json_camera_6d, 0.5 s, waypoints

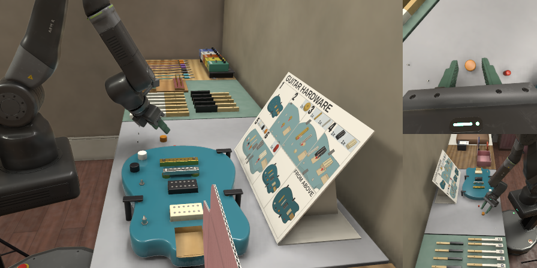R -138 -22 1074, 41 50 76, 75 30 -59, 43. Camera 1303, 2 -90 -43
{"arm": {"position": [-0.138, -0.022, 1.074], "rotation": [0.523, -0.813, 0.256, 0.750, 0.296, -0.592], "gripper": 0.043}}

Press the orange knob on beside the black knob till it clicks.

{"arm": {"position": [-0.132, 0.007, 1.095], "rotation": [0.527, -0.812, 0.252, 0.749, 0.303, -0.589], "gripper": 0.003}}
